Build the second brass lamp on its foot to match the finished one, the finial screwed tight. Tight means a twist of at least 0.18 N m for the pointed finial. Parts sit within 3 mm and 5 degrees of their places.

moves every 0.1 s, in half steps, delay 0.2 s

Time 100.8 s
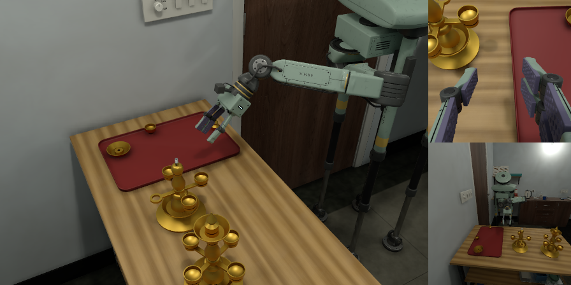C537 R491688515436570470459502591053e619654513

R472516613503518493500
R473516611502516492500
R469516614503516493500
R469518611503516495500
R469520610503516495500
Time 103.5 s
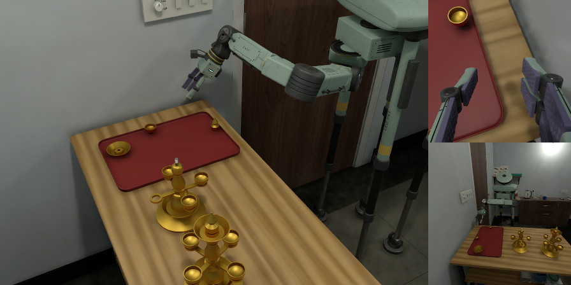C537 R474699593439578491486501599053e562655524

B516537500
B518541500
B518543500
B519544500
B519545500
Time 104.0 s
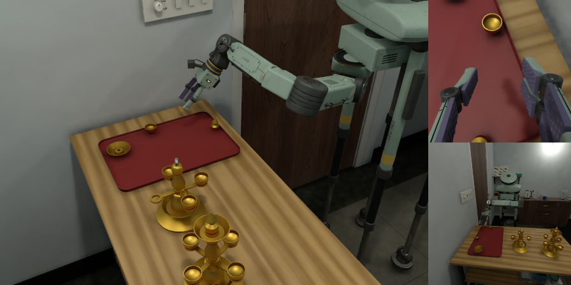C537 R472699573439578491486501599053e561655504

B519545500
B519544500
B519543499
B518541500
B516538500
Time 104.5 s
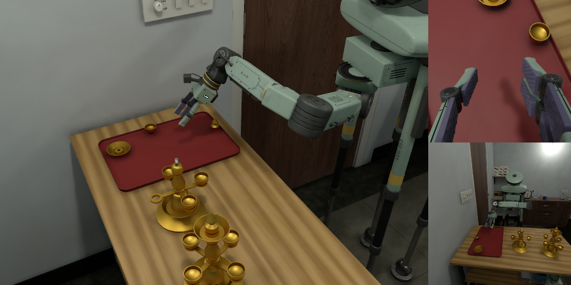C537 R470699548439578491486501599053e558655479

B515535500
B513530500
B511526500
B509521500
B507516500
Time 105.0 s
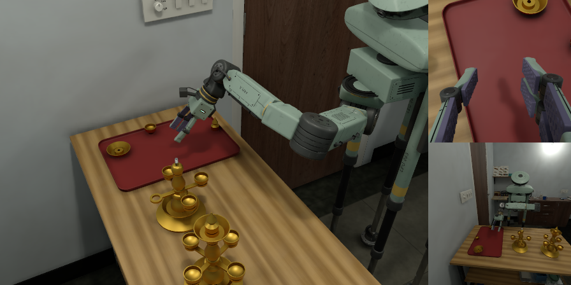C537 R468699527439578491486501599053e556655458

B505511500
hold
hold
hold
R495500515500502500500
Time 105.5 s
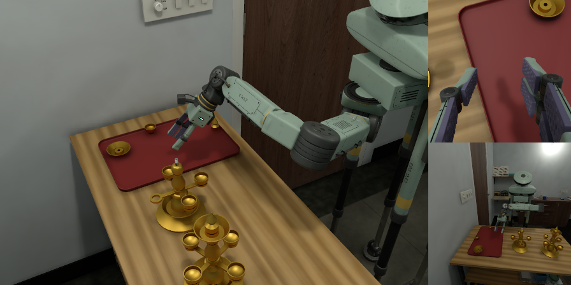C537 R467699519439578491486501599053e556655450

R488500534501504498500
R479500561502512496500
R473500580502520496500
R466502593504524497500
R463504600504522497500
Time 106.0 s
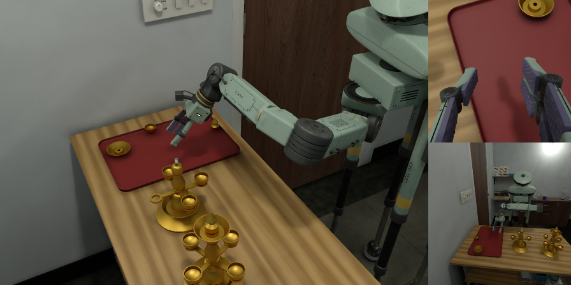C537 R465699526439579494490500599053e551655454

R462504602504518497500
R462504602503514499500
R464506594504512500500
R465508583504510502500
R470512557502506501500
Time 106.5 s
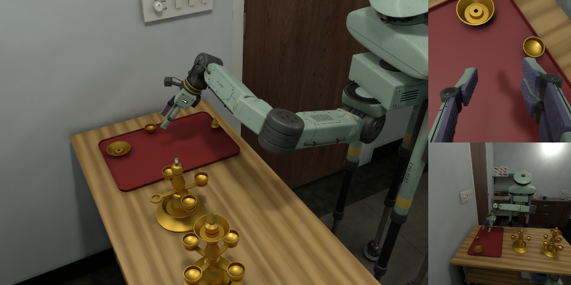C537 R456700551442581506507498600053e537657469

R479512534
R489508514
hold
hold
hold
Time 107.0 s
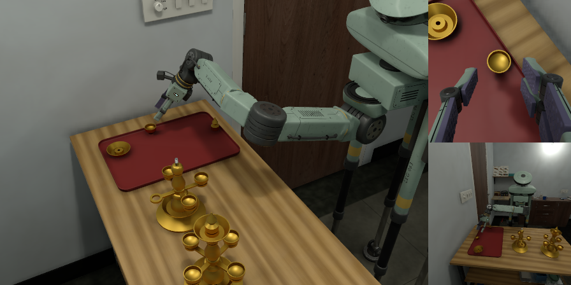C537 R449703565442581510512497599053e529660480

hold
hold
hold
R499500497
hold
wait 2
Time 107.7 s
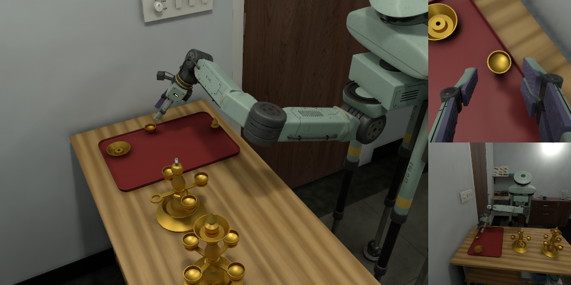C537 R449703564442581510512497599053e529660480

R492512503
R480526504
R466542506
R461550508
R463548507
R471538504
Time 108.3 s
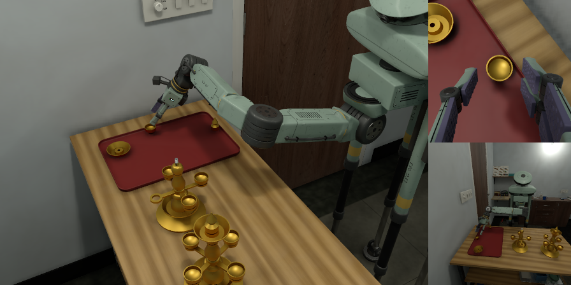C537 R444709565442581510512497599053e528663482

R481522502
R488514503
R493506501
hold
hold
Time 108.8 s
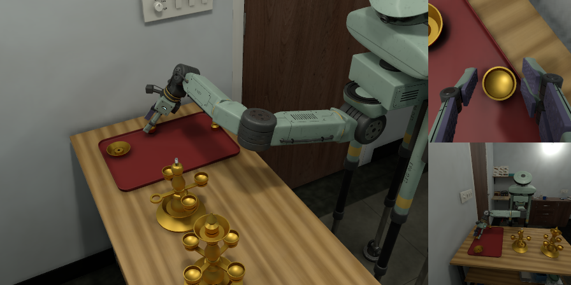C537 R438716566442581510512497599053e525668485

R502500501500500500475
hold
hold
hold
hold
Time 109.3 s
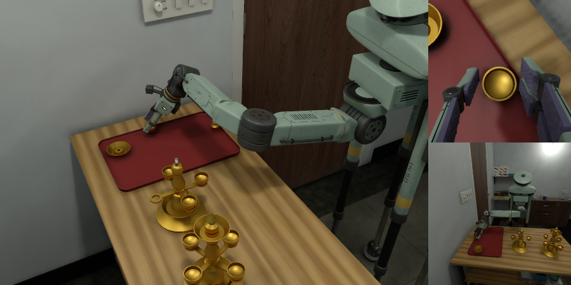C537 R438716566442581510512497599046e525668485

hold
hold
hold
hold
hold
